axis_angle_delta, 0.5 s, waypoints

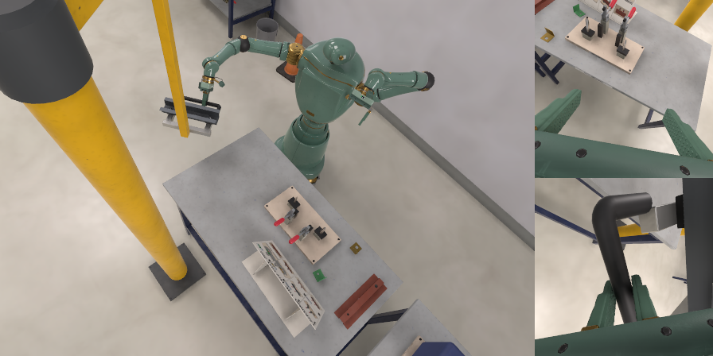R 648 -459 179, 59 26 -77, 70 32 64, 22. L 375 263 413, 68 -1 -73, 3 -100 5, 110. Base. Camera 1500 405 1566, -44 -19 -88, -59 80 12

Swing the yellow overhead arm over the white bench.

right position: -3.1 9.7 0.0; rotation: 0.09 0.05 -0.99 7.3; gripper: 0.0
left position: -0.1 0.2 0.0
base: 0.0 0.0 0.0
